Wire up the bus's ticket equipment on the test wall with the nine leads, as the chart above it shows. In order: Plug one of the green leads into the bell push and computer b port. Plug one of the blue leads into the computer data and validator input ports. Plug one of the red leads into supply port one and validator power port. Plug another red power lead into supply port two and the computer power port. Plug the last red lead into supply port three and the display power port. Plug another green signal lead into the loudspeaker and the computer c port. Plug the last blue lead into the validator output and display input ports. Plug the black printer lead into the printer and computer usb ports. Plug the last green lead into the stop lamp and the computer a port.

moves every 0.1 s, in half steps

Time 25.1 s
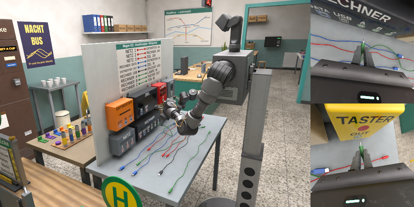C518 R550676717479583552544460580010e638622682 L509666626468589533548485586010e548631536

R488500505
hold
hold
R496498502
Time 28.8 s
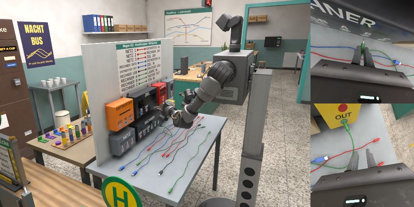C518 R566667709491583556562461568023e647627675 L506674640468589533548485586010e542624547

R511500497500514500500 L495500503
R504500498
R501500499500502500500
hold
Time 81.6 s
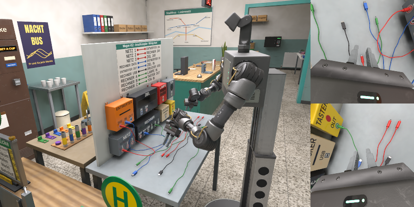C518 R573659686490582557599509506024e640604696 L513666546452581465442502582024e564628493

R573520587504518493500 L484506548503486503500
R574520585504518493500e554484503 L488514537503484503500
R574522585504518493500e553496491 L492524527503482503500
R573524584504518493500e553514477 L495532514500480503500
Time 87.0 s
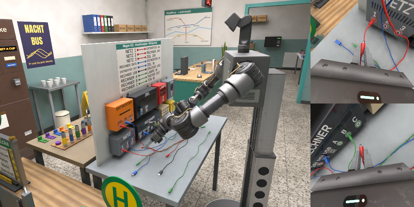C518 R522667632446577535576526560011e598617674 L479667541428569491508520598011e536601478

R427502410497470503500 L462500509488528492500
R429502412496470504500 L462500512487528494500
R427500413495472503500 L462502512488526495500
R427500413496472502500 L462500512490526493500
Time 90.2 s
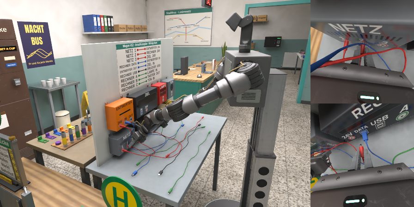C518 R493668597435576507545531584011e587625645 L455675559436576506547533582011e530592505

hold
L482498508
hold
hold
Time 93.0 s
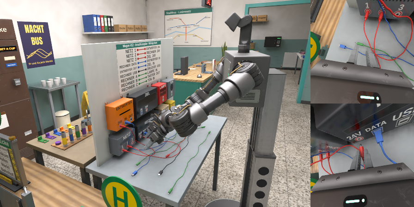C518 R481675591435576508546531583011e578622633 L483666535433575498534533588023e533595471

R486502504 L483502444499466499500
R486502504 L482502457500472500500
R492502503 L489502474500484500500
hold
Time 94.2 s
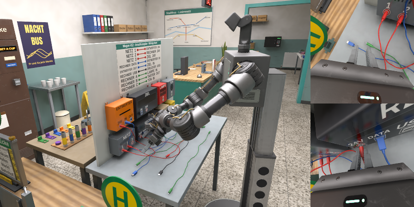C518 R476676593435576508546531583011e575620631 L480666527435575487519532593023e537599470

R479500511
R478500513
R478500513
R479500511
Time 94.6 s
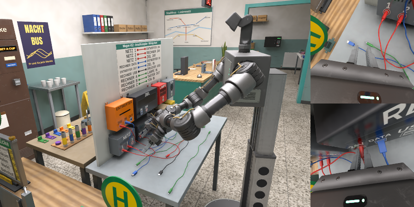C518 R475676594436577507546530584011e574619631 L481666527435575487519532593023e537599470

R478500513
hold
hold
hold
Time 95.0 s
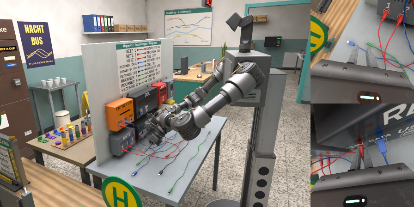C518 R475675594437577507546530584011e574619630 L481666527435575487519532593023e537599470

R489500506
R499500501
R500500500
hold
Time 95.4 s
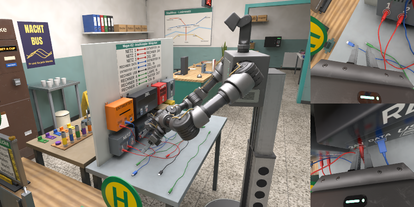C518 R475676594435576507546531583011e575620631 L480666527435575487519532593023e536599470

hold
hold
R499500501500502500513
hold
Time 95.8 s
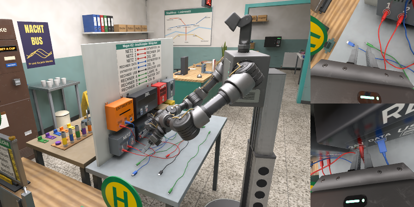C518 R475676594435576508546531583011e575619631 L480666527435575487519532593023e537599470

hold
hold
R504496498
R517482496
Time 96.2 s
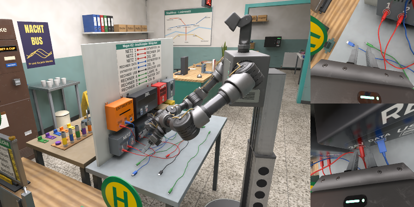C518 R475675594435576508546531583024e575619631 L480666527435575487519532593023e537599470

R531470495
R548468489
R563474484
R577482475
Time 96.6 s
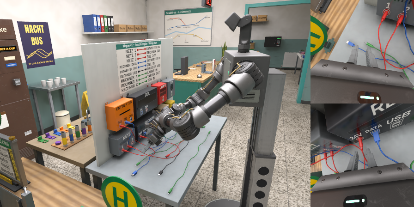C518 R486668591435576508546531583024e580623636 L480666527435575487519532593023e537599470

R585490471
R588494468
R585494469e503494532
R570496476e492488527
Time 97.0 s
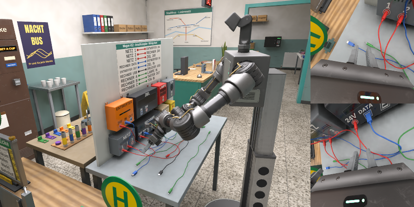C518 R504667584435576508546531583024e584624642 L480666527435575487519532593023e537599470

R550496483e491490516
R528498490
hold
hold
hold
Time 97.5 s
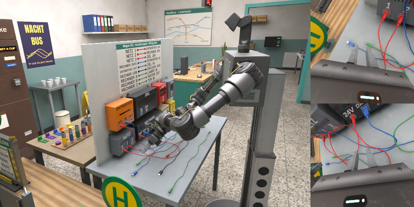C518 R509667582435576508546531583024e583623645 L480666527435575487519532593023e537599470

B500500499
B497500490
B493500474
L502498504 B488500456
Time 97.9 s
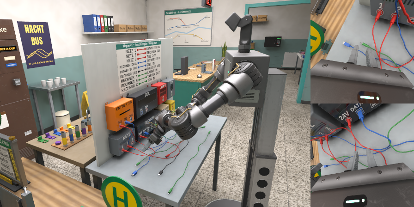C518 R512667588436576511551531581024e588623646 L480667534435575491524532592023e535599474

R504498504 L505496507499500501500 B484501444
R505498507 B482501437
L503498503 B482501436
B484501442
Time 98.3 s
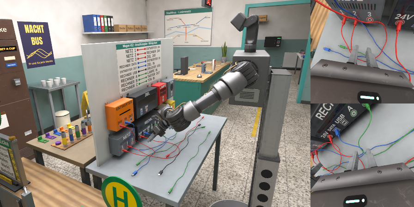C518 R529666610439576523565531570024e613623653 L488666564434575502540533585023e530600493

B487501454
B491500470
R497500497 L498502496 B496500487
R496500496 L497502495
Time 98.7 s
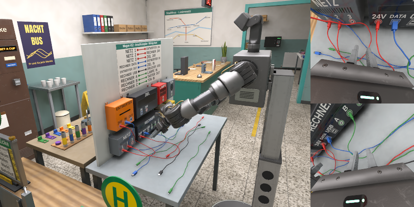C518 R537666618441576527570531565024e627623654 L492666574434575507547533582023e528600503

R496502496
hold
hold
hold
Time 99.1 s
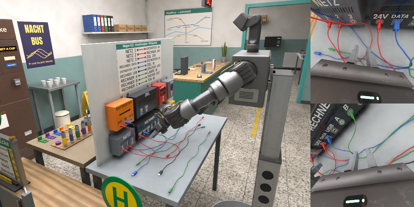C518 R536667617441576528570531565024e626623654 L492666574434575507547533582023e528599503

R515500519501504499500 L507498495503492500500
R528500538501510496500 L512500489506484500500
R541500559501516496500 L518500486507478501500
R550500570501518496500 L519498488507476501500
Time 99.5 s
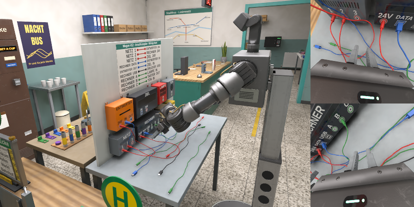C518 R543667626445577533576529559024e629622658 L494666571433575502536529589023e532605502

R554500575503520494500 L522498487507476501500
R555500576502520491500 L520500486507474501500
R555500576502520491500 L519500485507474501500
R555502574503520494500 L519500482507474501500
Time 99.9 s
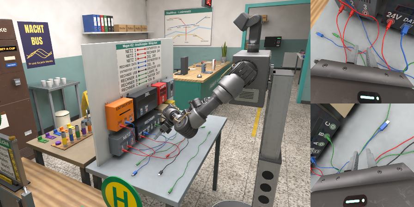C518 R555667642455579541585524548024e638621667 L498666568434575494519524595023e541615504

R555500574503520494500 L520500483507474501500
R556500575502520491500 L522500485507474501500
R555500576502520491500 L520498486507474501500
R555500576504520493500 L520498486507476501500
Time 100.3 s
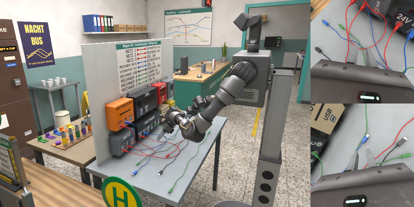C518 R567667658466581548592518535024e648620673 L503666565436575486500519598023e551624505

R555500574503520494500 L520500483507476501500e534524507
R556500575503522494500 L520502483507474501500e535522509
R555500574504520493500 L522500485509474502500
R555500574504520493500 L520498486509474502500
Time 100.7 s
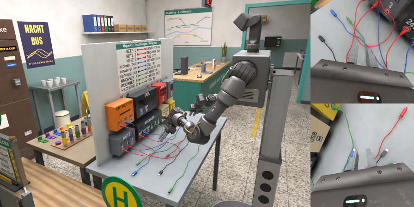C518 R579667674477581554597513521024e658618678 L507666562438576479482513598023e558628506

R556500575501520493500 L522500485508476500500
R556498575501520493500 L520500486510476501500
R556498575504520493500 L522500487513478501500
R556498575504522493500 L519500488516480501500
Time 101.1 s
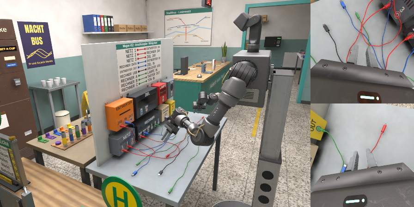C518 R589667688488581557599509509024e668617679 L511666559442578475467506594023e564631505

R555500574504522493500 L519502488517482499500
R555500574504520493500 L519502488518480500500
R556498572503518494500 L521506489516480501500
R556500572503520494500 L518512489513478498500
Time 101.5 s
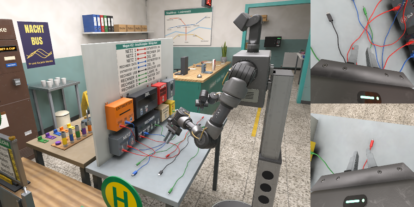C518 R603667705502581559600503492024e676617679 L516667556446581477452494588023e568634502

R550512564503524494500 L515520489510476498500
R539526549503528494500 L512528492507474498500
R523540529501530496500 L507538493501474499500
R512548511501528499500 L503544494494472497500
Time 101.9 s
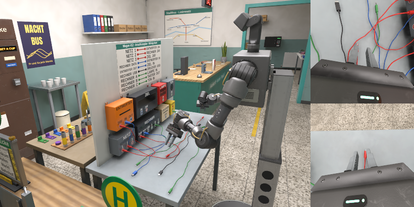C518 R611673714517580558596500472024e676619677 L518674554453583470436492577023e569634502

R504548501500524500500 L503540494487470496500
R503538500500520500500 L505530494481472497500e482490538
R503520500 L505516497486482498500e486492522
R501506499 Le493496507
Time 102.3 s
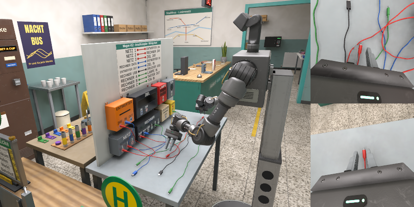C518 R611680714523580556592500461024e671622674 L518679554461579454424500565023e566632509

L500498497
hold
hold
hold
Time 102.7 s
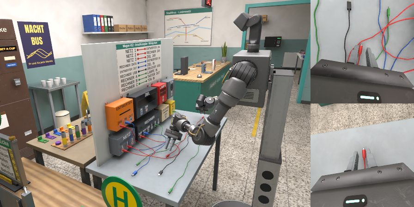C518 R611680714523580556592500462024e671622674 L518679553461579454424500565023e566632508

R499518499500512500500 L500520503
R500534497500522500500 L504540504500498500500
R497538495500520500500 L503542503
R498534496500512500500 L501534501
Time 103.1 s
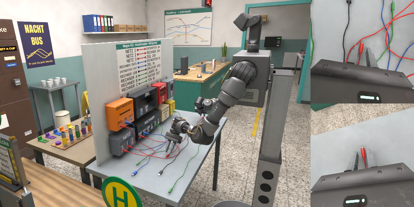C518 R611686713530580553587500451024e666624670 L519686554461579453423500564023e564631509

R500530497 L500528500
R501526499 L503524500
R501516501 L501514501
R500506500 L500506500
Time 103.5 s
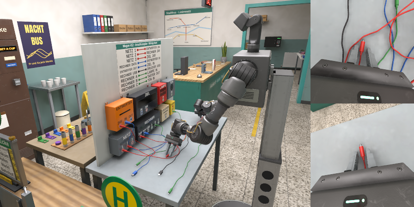C518 R611690713530580552586500449024e664626667 L519690554461579453424500565023e563630510

hold
R500502500500500500476 L500502500501500499477
hold
hold
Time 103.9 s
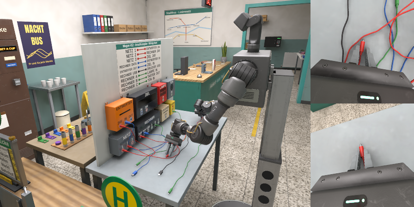C518 R611690713531580552586500449011e664626667 L519690554461580454424500565012e563630509

hold
hold
hold
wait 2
R496474502500488500500 L499482499500506500500
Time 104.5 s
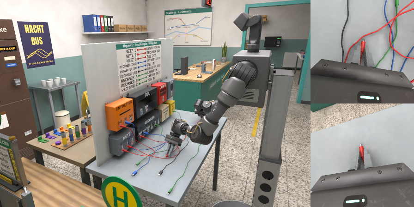C518 R611690713530580552587500450011e664626667 L519690554461580454424500565011e563631509

R491446498500476500500 L497460497500514500500
R475432483500468503500 L491448495499522501500
R454436461502466504500 L486446495497526503500
R435444444505466507500 L476456497495528503500
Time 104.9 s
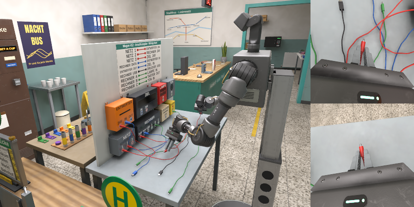C518 R604676708515579559596503472011e669621675 L517679553453579461436500577011e564631504

R419454435505468510500 L467466500495528503500
R414460431503468508500 L462476501495528503500
R414460428503468508500 L462478501495528503500
R417460428503468511500 L462478501495526506500
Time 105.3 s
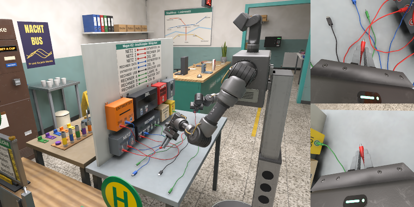C518 R588669695498578563599508493011e661616681 L510674553444576467451502587011e559629500

R417458428503468511500 L465478500495526506500
R415458427502468510500 L463480502495528503500
R415460427503468508500 L463482502496528502500
R417460425503468508500 L462484503495528503500
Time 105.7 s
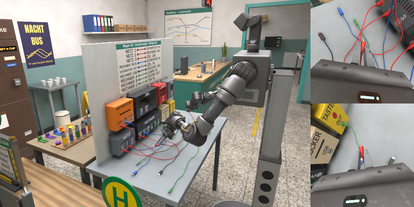C518 R568659678475575562597516519011e649613682 L501670554435573478472504596011e552624496

R417458425503468508500 L462486501493528502500
R418460427502468507500 L460488502494528500500
R418460427500468503500 L463490502493528499500
R419460425499468501500 L463490502493528499500
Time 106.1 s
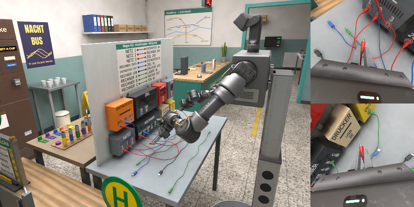C518 R550650662459573555589519541011e637612677 L493667555431572488492510599011e542616492

R419460422497466500500 L463492505491528498500
R421460424497468497500 L462496503491528498500
R421462424497468497500 L463498502493528496500
R421460424497468497500 L463500502491526495500
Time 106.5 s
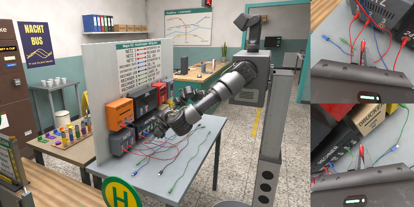C518 R533642646449575542577519561011e627618663 L485666555431572497513516598011e531603489

R422460425497468497500 L465502503491526495500
R424460423499468499500 L465502503491526495500e467448495
R422462422499468499500 L463500502491528495500e471450496
R422460422497468497500 L463500502490528496500e477458496
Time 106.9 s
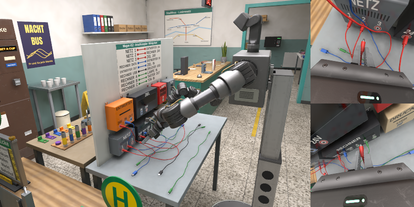C518 R516634630442577527561518577011e616621645 L477667556434575505532522592011e525593488

R427462426497470497500 L466502502490526496500
R440468438499474499500 L472502502493522496500
R457476456499480499500 L477500501494516497500
R480488480 L490500502497510497500
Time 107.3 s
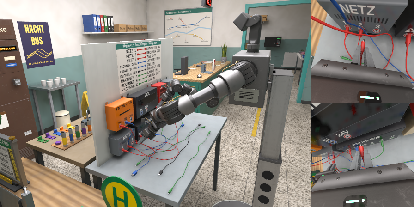C518 R504628618440578516547519586011e606618629 L471668556436576511546526585011e522588488

R495494493 L497498503499504499500
hold
hold
R501500501500500500500
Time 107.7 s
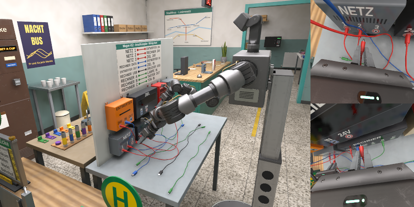C518 R504628618440578516547519586011e605617628 L471667557437577511546526585011e522587488

R500500500 L501500499
R491502495
R477508487
R464514481
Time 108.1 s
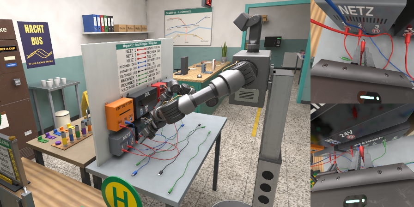C518 R501629617440578516547519586011e604616628 L471667557437577511546526585011e522587488

R456516474
R459512477
R470508486
R477504498
